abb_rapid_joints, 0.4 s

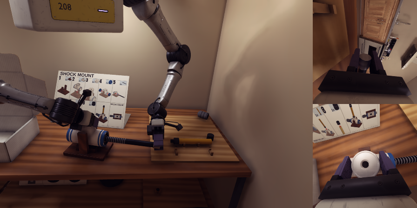R joints -39 11 -33 116 38 -79 83, 3 10 147, -40 65 -64, 85 53 0, 70. L joints 15 49 -92 95 -87 -30 29, 269 173 76, 61 -62 -49, 26 -42 87, 28. Torso joints 735. Base. Camera 658 -336 539, -58 71 -39, 76 65 6
T_ROB_R: MoveAbsJ [-39.4,11.4,-33.4,115.9,38.1,-78.7,82.7], vmax, fine, tool0;
T_ROB_R: g_MoveTo 69.5;
T_ROB_L: MoveAbsJ [15.3,48.8,-92.3,95.4,-86.7,-29.7,29.1], vmax, fine, tool0;
T_ROB_L: g_MoveTo 27.8;
Set_torso [734.6];
Set_base [0.0,0.0,0.0];

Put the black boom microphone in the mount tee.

T_ROB_R: MoveAbsJ [-39.3,11.3,-33.4,115.7,38.2,-78.9,82.8], vmax, fine, tool0;
T_ROB_R: g_MoveTo 59.6;
T_ROB_L: MoveAbsJ [9.5,45.9,-93.4,98.4,-82.5,-35.1,18.9], vmax, fine, tool0;
T_ROB_L: g_MoveTo 0.4;
Set_base [0.0,0.1,0.0];
